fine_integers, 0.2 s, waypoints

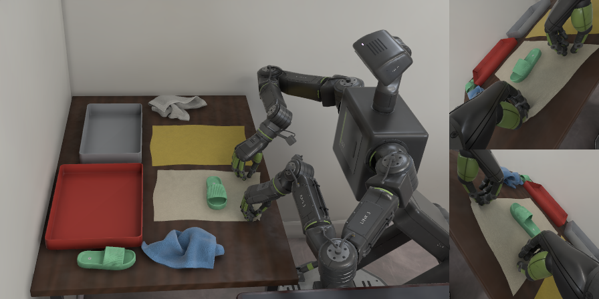R 386 -92 815, 4 1 -100, 92 38 4, 7, tips 15 37 124, 21 58 125, 4 60 125, -12 57 122, -27 58 109. L 384 99 814, 2 -1 -100, -93 38 -2, 0, tips 15 -48 119, 20 -55 124, 4 -56 123, -13 -55 122, -27 -57 109. Base. Camera 684 1392 1935, -12 -82 -56, -99 11 6
38574,-9228,81482,17302,25862,501,673,1547,3718,12352,2075,5806,12505,420,5976,12506,-1219,5658,12192,-2748,5828,10893,38419,9852,81358,-17491,26010,-334,0,1508,-4767,11944,2035,-5507,12358,434,-5595,12337,-1263,-5546,12169,-2745,-5739,10944,0,0,0

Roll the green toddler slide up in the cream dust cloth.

38694,-9132,81385,17305,25855,509,0,1747,5918,11352,1975,4606,12005,420,5276,12206,-1217,5548,12184,-2748,5628,10893,38436,9837,81374,-17511,26037,-234,0,1774,-5878,11422,1979,-4635,12067,434,-5195,12237,-1263,-5501,12166,-2733,-5699,10943,-57,38,3
